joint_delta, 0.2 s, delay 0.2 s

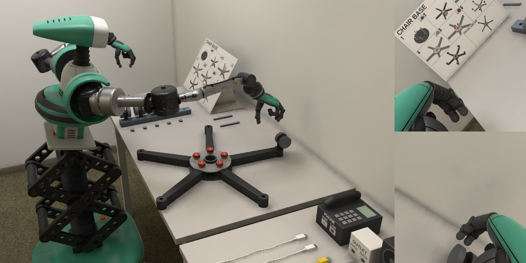R joints 109 42 -94 50 84 -57 16, 746 -371 149, 1 1 -100, 100 -9 1, 67, tips 15 6 124, 23 88 125, 6 88 125, -10 40 66, -22 39 59. L joints 120 122 -86 124 100 -74 -12, 353 463 183, 1 1 -100, -97 25 0, 38, tips 15 -20 124, 24 -74 126, 6 -73 126, -10 -40 66, -22 -39 60. Torso joints 168. Base. Camera -103 -1797 954, 31 83 -46, 93 -37 -3

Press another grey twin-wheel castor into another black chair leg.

R497569513706498501495501t500500500i500501500m500500499r500501499l500500500 L500500500499501500499499t501501500i500500500r500500500l500500500
